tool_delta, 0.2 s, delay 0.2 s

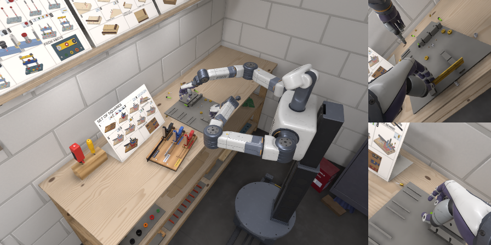R -4 1150 1419, -12 97 -23, -89 0 45, 20, tips 15 22 124, 15 71 125, 6 44 74, -10 40 66, -21 39 59. L 211 1193 1273, -1 100 1, 70 1 -71, 0, tips 15 -41 124, 22 -55 126, 4 -53 125, -13 -50 122, -28 -51 109. Base. Camera 1253, 0 70 72, 100 1 0

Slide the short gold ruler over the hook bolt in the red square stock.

R500500500t500499500i500500500m500500500r500500500l500500500 L494504497t500488496i499509497m500501500r500501499l500500499
